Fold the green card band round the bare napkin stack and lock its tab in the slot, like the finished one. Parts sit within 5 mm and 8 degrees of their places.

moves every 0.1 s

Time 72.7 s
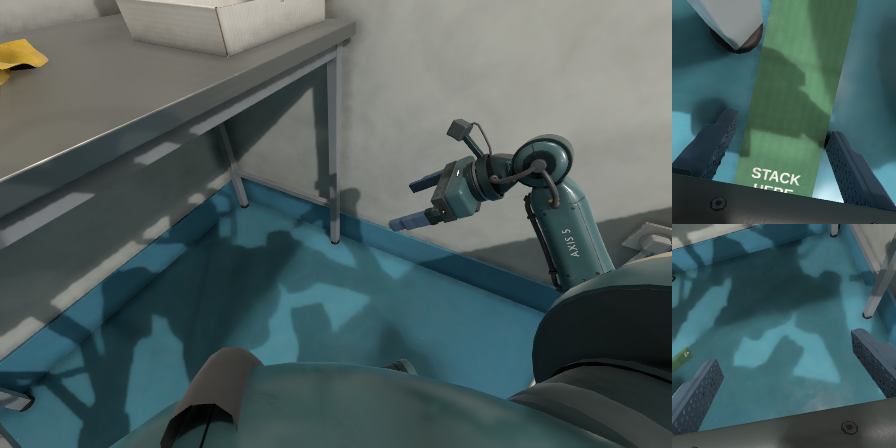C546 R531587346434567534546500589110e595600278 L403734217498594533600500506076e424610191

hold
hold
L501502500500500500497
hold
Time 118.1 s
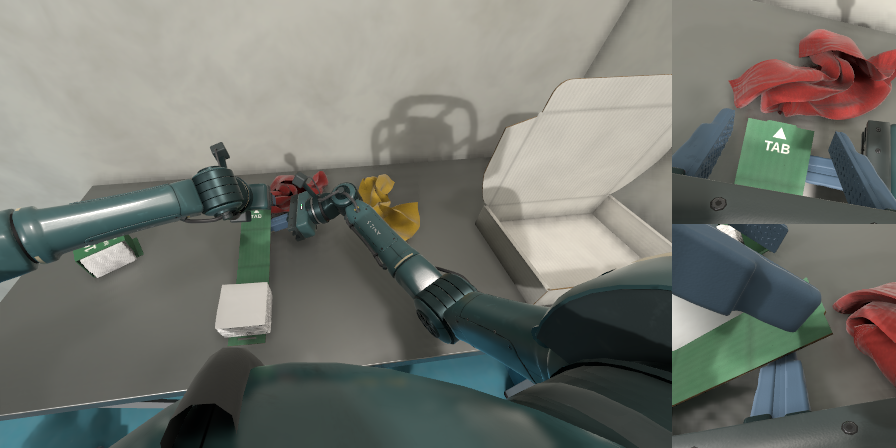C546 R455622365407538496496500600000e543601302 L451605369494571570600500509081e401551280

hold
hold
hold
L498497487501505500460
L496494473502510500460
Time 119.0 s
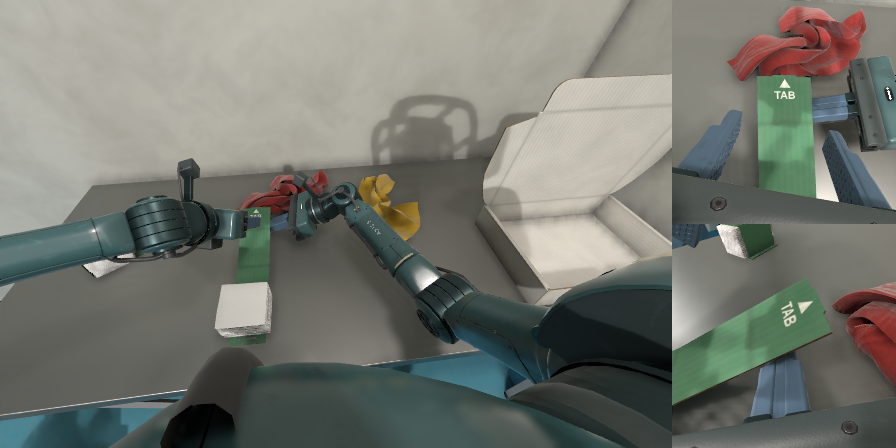C546 R455622365407538496496500600000e543601302 L449601349513567573598499482065e383548264

L497494458504519498460
L499497462504519498460
L501500468503520498460
L503503473503520497461e489488476
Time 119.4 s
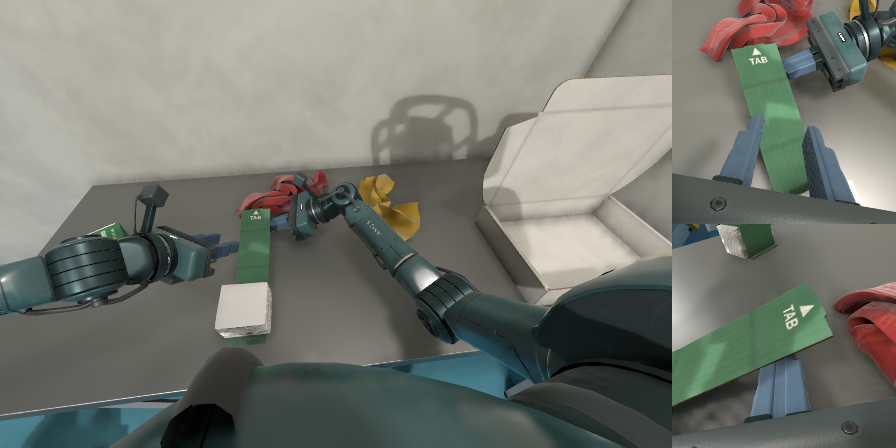C546 R455622365407538496496500600000e543601302 L448599333535562570590499456029e373546247

L504505476503519497500e492483483
L505506476502519497500e495480490
Re500499501 L506506476502520497500e499471498
Re497500498 L505505477503519496500
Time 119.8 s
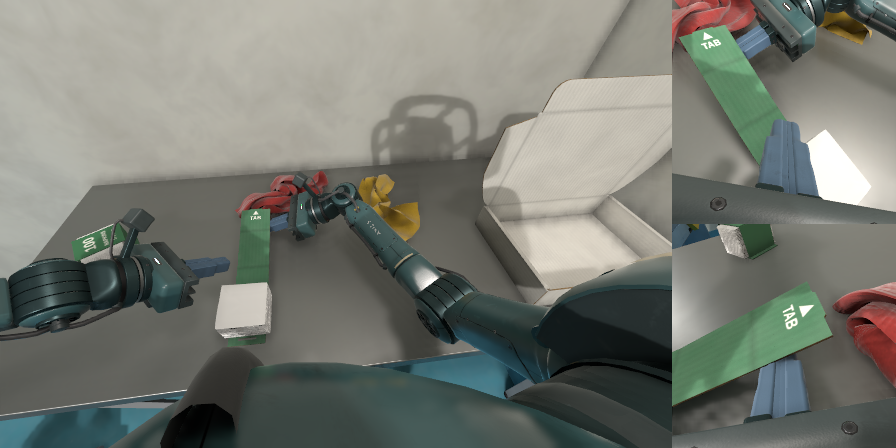C546 R455622365407538496496500600000e543601302 L450602322557558559573498432000e371538242

L503505480503517497500
L502504482503515498500e512466516
L503505481503515498500e505488506
L504506477502517497500e499503499
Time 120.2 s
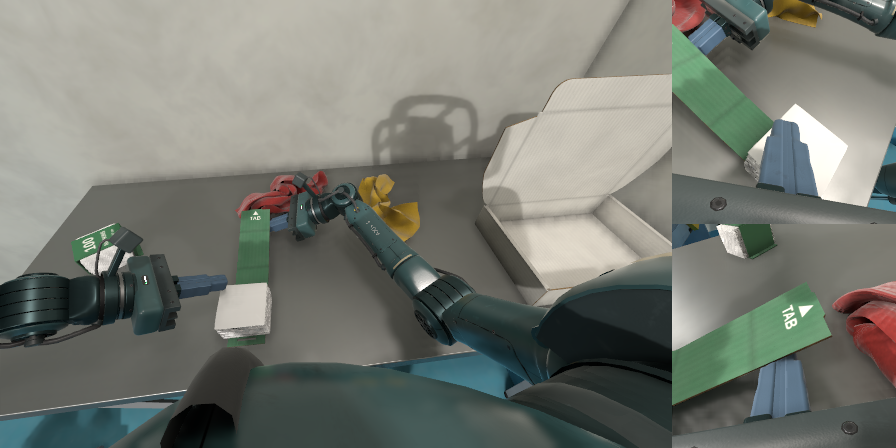C546 R455622365407538496496500600000e542601301 L452603314571552547555499417000e374524247

L503508476502518497500e499507500
L503511478502517497500e499509502
L502513485501512498500e500511504
L501516492501506499500e499514503
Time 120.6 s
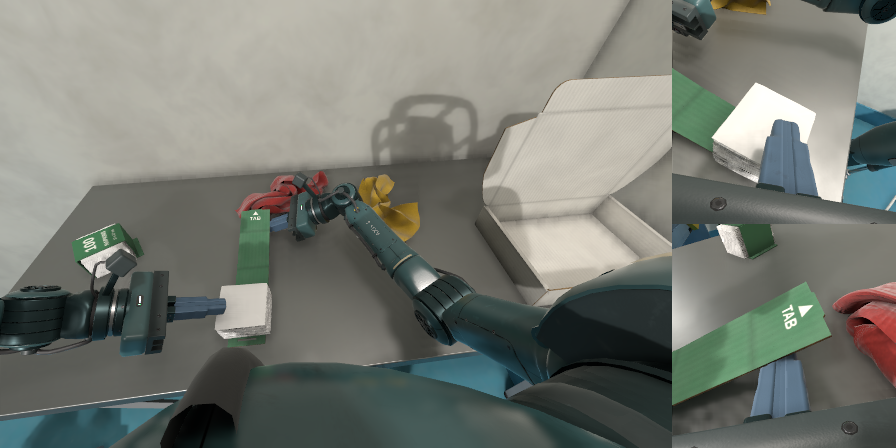C546 R455622365408538496496500600000e543601301 L453607306582549531536500407000e374528247

L501516498e500514504
L500514500e500512503
L500510500e500508502
Le500503501
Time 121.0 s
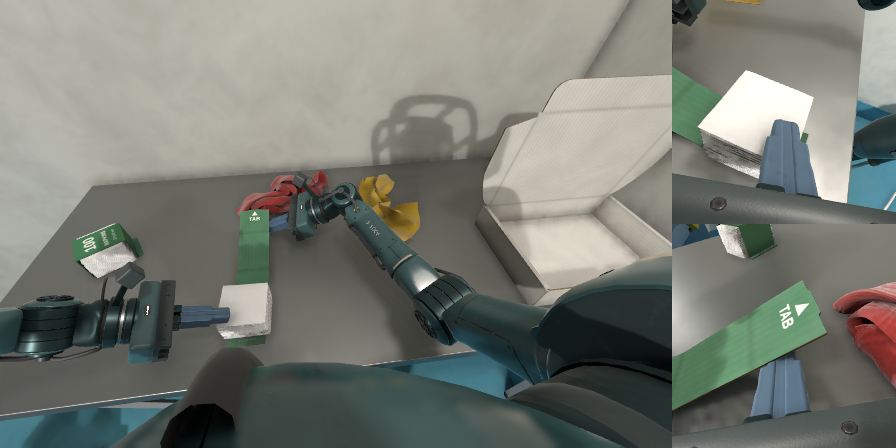C546 R455622365408538496496500600000e543601301 L453613305583548529533500406000e373533249

L500503500499500501500
R500500500
L500502500
L499498500
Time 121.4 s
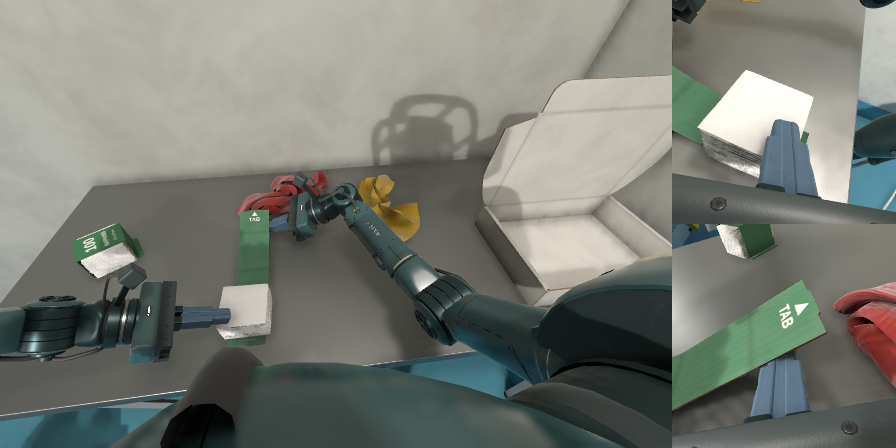C546 R455622365407538496496500600000e542601301 L453614305583548529533500406000e374533249

L499490500
L500485500499497501500
L500489500497492504500
L500496501496488506500
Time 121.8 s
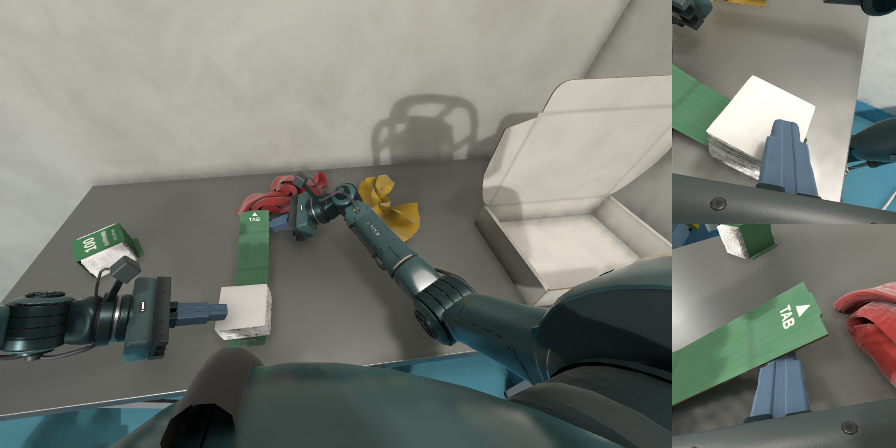C546 R455622365407538496496500600000e543601301 L453610304580551532538499408000e373529247

L501499502495486507500
L501499502495486507500
L500499502495486507500
L500500501495486507500
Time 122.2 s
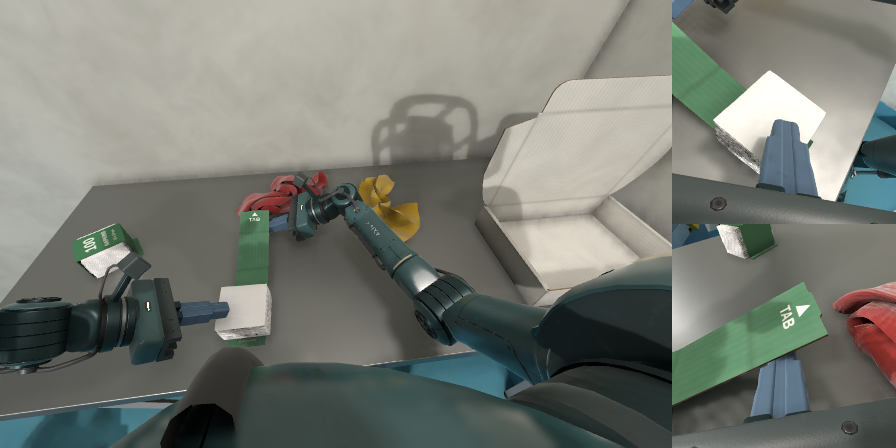C546 R455622365407538496496500600000e543601301 L453609305566561543556497417000e372527244

L500500500495485507500e495515491
L500500500494485507500e494521491
L499500499494486507500
L499499500495489508500e499514501
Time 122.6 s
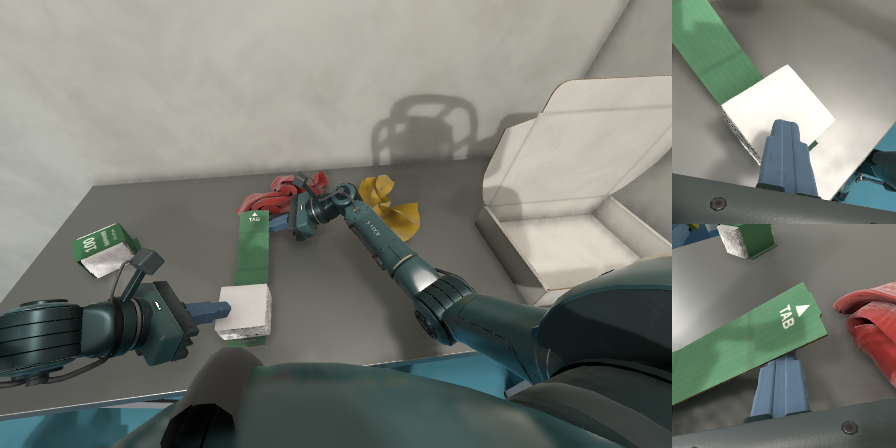C546 R456622365408538496496500600000e543601301 L453609305549571550573498432000e371534242

L500499500495494508500e502506507
L501500499495502508500e503497510
L501500500496510506500e504491509
L501501500497515504500e503487507
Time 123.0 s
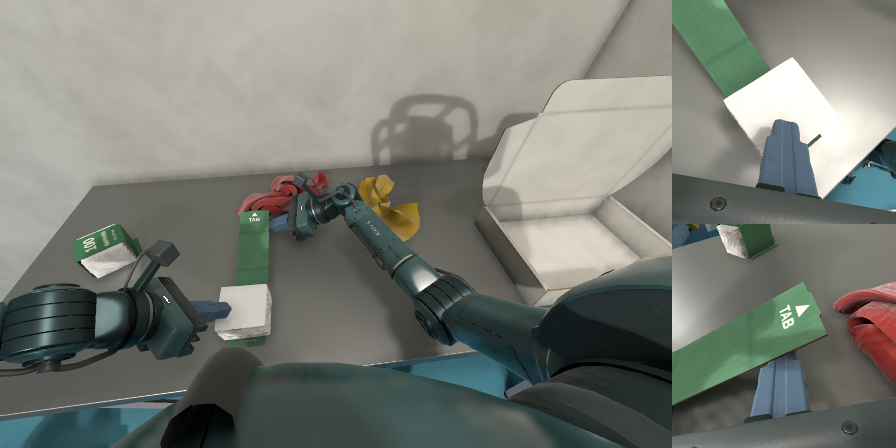C546 R455622365407538496496500600000e543601301 L453609305542579545572501431000e372534245

L501501500497516502500e504487507
L500500500498517502500e504490506
L500500499498517502500e503496505
L501500498499516500500e499503500
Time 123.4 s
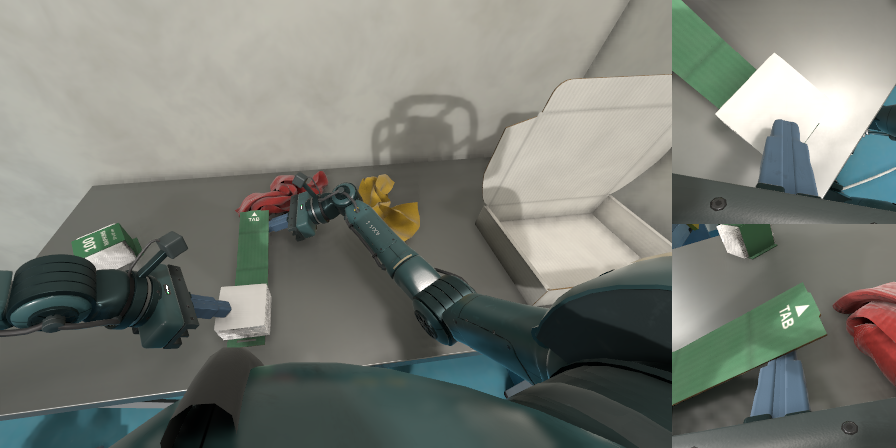C546 R456622365408538496496500600000e543601301 L453609305548582531554500416000e373530247

L501500499501514495500
L501500499504510490500
L500499499506507486500
L500499499506505485500
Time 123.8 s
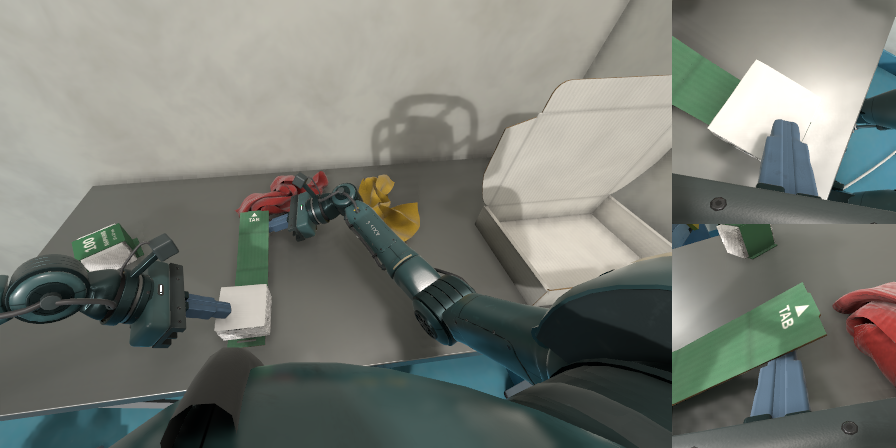C546 R456622365408538496496500600000e543601301 L454609305562574526540499408000e371537242

L499499500507504485500
L499499499507503485500
L499499499507503485500
L499501499506503487500
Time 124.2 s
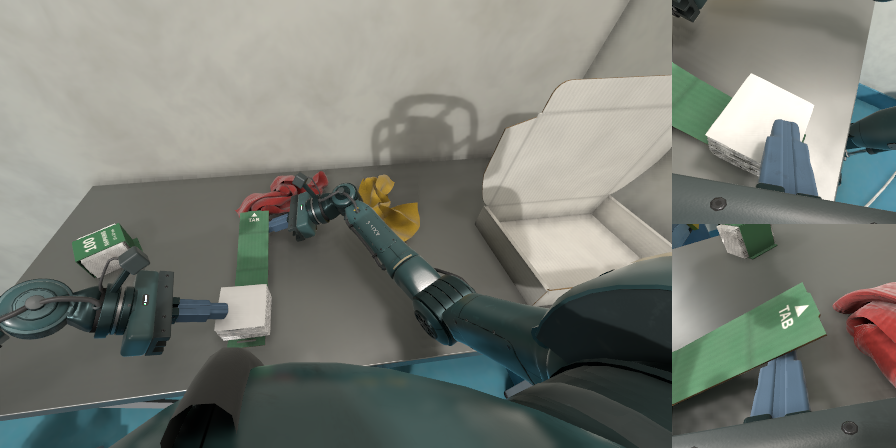C546 R456622365408538496496500600000e543601301 L453609304578556529535500406000e369550233

L499508500504502492500
L500513500502501496500
L501513500
L501510500
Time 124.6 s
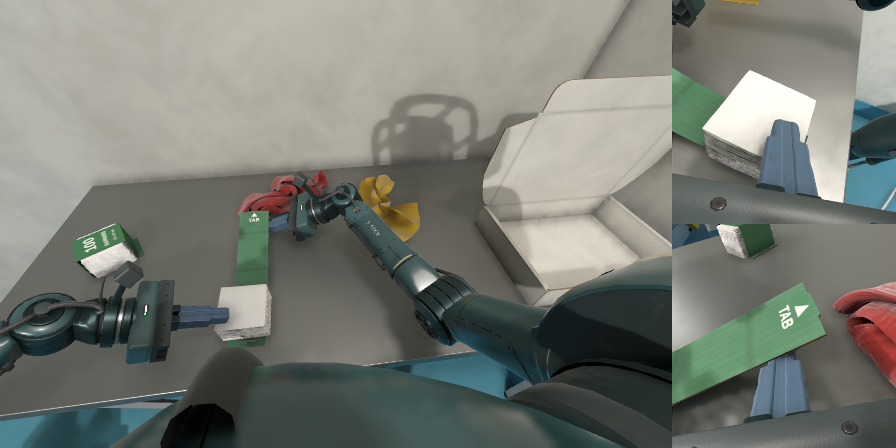C546 R456622365408538496496500600000e543601301 L453613304583548529533500406000e369556231

L500505500
hold
hold
hold
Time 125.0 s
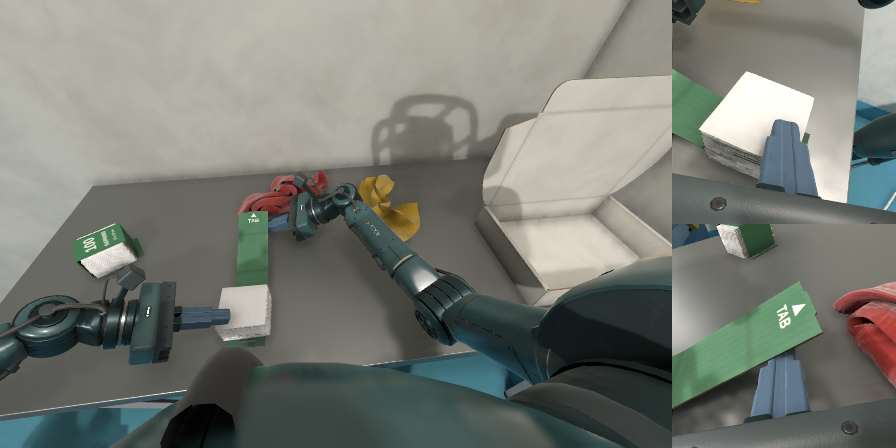C546 R456622365408538496496500600000e543601301 L453614304583548530533500406000e370557231

R499492502497499501540 L500503499
R499485503493498501540
R499481501490498501540 L500504500
R499482497488499500540 L500505500
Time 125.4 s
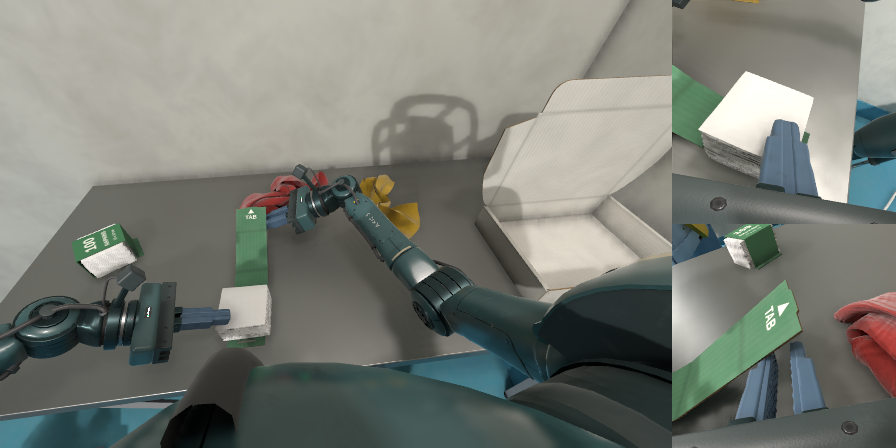C546 R455618365407537492494506600012e542599304 L453614304583548530533501406000e370557231

R500483494487499500540 L500505499
R500485493487499499540
R501486491486499499540
R500487487485498498540
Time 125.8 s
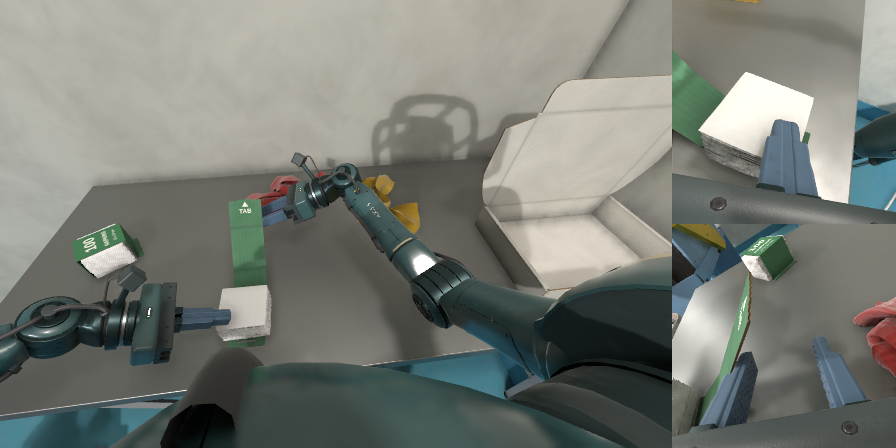C546 R455611363408535484493525597048e542597306 L453614305583548530533501406000e370558231

R500489485485498497540
R500491483486498497540
R501495481486498497539
R501498479485498496500
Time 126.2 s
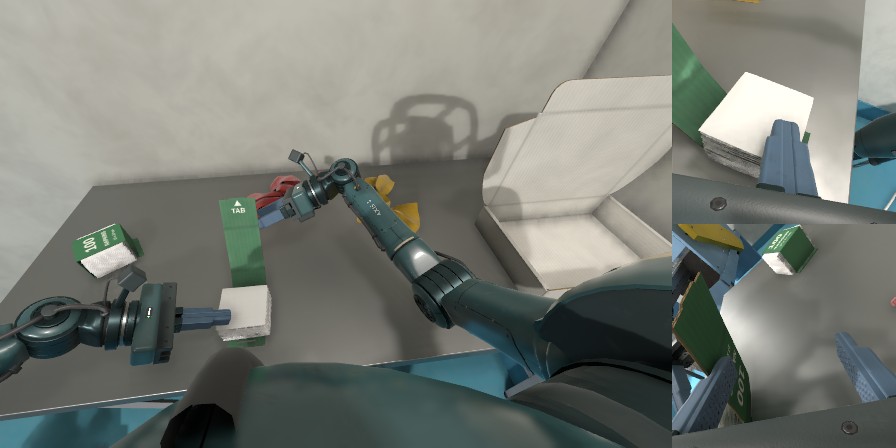C546 R456607355410534473491548587089e542597306 L453614305583548530533501406000e370558231

R500501478485497496500e498506493
R500502476486497497500
R501503471486497496500
R502503466486496495500
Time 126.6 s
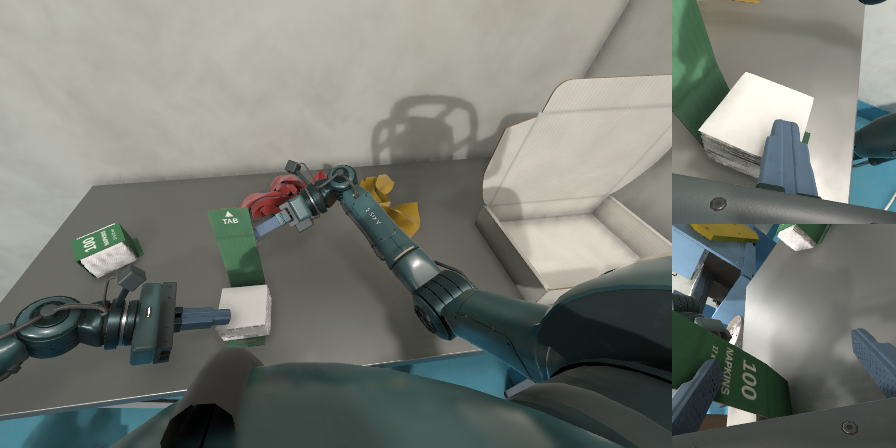C546 R456607344413532462492566575110e543600302 L453614305583548530533501406000e370558231

R502504462488496495500
R502505460490495495500
R502503461495495495500e505512482
R502498464500495496500
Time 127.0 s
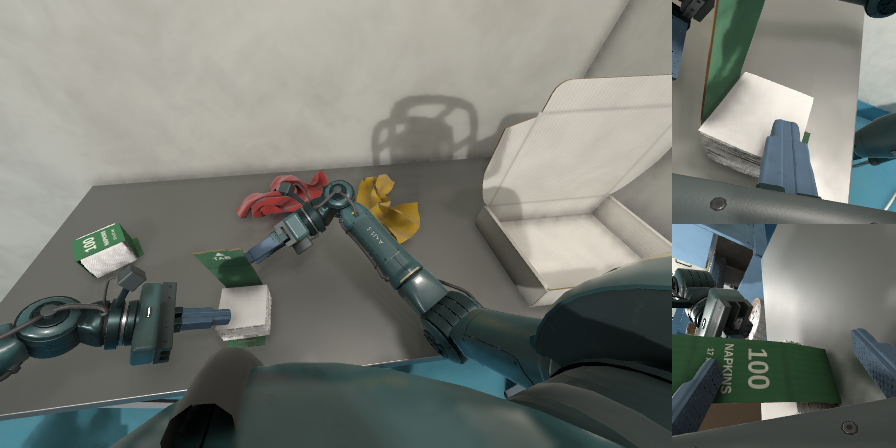C546 R457609328418532452493576564110e546606295 L453614305583548530533501406000e370558231

R501494468504494496500
R500492473506494495500
R499494482508494495500
R499497489509494496500
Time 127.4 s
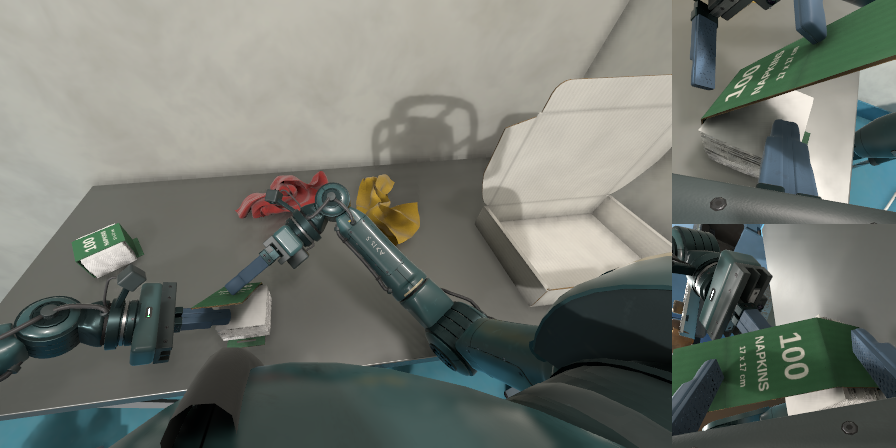C546 R457606316425542449492571570110e547607293 L453614305583548530533501406000e370558231

R499499494510495497500 L500502499
R499501497511496497500 L500501499
R500503498510496497500 L500500500
R500503497509497497500 L500500500
